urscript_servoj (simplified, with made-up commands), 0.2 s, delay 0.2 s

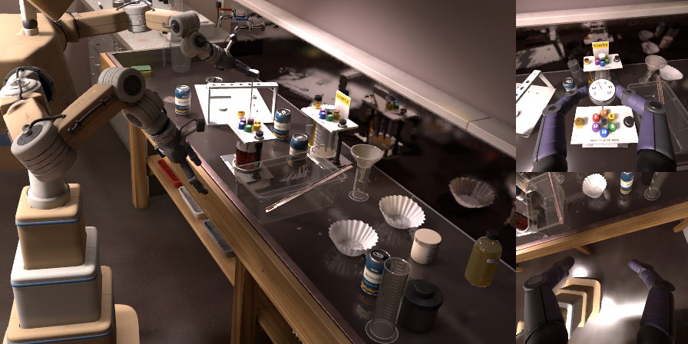R joints 101 80 -70 118 -84 3 -139, 415 -421 368, 54 17 -82, 3 -98 -18, 84, tips 0 -51 146, 0 50 146. L joints 95 20 -87 75 -62 -51 -129, 671 215 381, 87 18 -47, 20 -98 0, 35, tips 0 26 145, 0 -25 146. Torso joints 629. Base. Camera 258 -1570 1059, 22 84 -50, 97 -21 7
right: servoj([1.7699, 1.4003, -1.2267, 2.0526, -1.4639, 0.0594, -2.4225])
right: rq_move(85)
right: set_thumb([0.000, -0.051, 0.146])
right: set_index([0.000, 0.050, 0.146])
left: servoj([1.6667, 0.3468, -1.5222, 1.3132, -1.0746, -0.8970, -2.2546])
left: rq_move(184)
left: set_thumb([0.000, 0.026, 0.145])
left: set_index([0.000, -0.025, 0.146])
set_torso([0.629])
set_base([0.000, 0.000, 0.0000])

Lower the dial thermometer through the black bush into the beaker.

right: rq_move(84)
left: servoj([1.6681, 0.3506, -1.5228, 1.3139, -1.0722, -0.8943, -2.2580])
left: rq_move(214)
left: set_thumb([0.000, 0.009, 0.140])
left: set_index([0.000, 0.000, 0.137])
set_base([0.000, 0.000, 0.0002])
